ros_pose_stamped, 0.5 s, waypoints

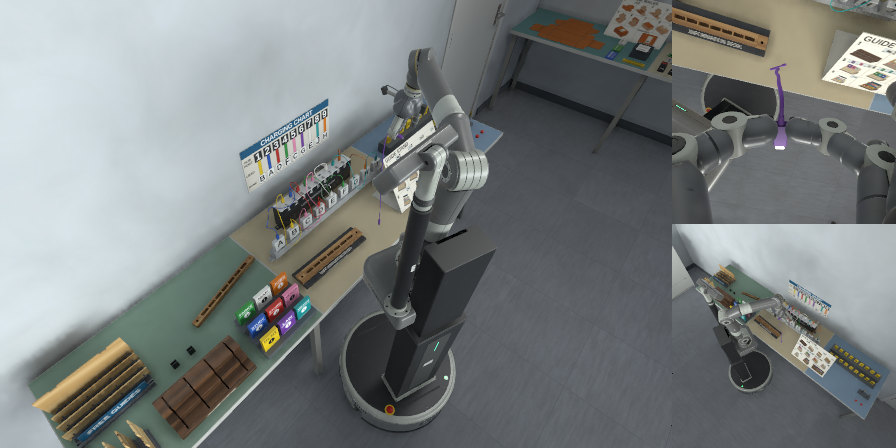R 407 -99 585, 16 10 -98, 53 -85 0, 5, tips 0 -17 158, 30 95 176, 0 11 161, -30 94 177. Base. Camera -527 623 1442, 58 -29 -76, -45 -89 0
pose: {position: {x: 0.4070, y: -0.0985, z: 0.5850}, orientation: {x: -0.957, y: -0.273, z: -0.091, w: 0.026}}
gripper: {position: 0.0052}
thumb: {thumb_x: 0.0000, thumb_y: -0.0173, thumb_z: 0.1582}
index: {index_x: 0.0303, index_y: 0.0947, index_z: 0.1763}
middle: {middle_x: 0.0000, middle_y: 0.0112, middle_z: 0.1609}
ring: {ring_x: -0.0303, ring_y: 0.0939, ring_z: 0.1766}
base: {forward: 0.0000, left: 0.0000, turn_left: 0.000}

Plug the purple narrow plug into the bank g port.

pose: {position: {x: 0.4074, y: -0.0985, z: 0.5852}, orientation: {x: -0.957, y: -0.273, z: -0.091, w: 0.026}}
gripper: {position: 0.0000}
thumb: {thumb_x: 0.0000, thumb_y: -0.0122, thumb_z: 0.1551}
index: {index_x: 0.0303, index_y: 0.0936, index_z: 0.1762}
middle: {middle_x: 0.0000, middle_y: 0.0032, middle_z: 0.1560}
ring: {ring_x: -0.0303, ring_y: 0.0950, ring_z: 0.1765}
base: {forward: 0.0002, left: 0.0000, turn_left: -0.001}
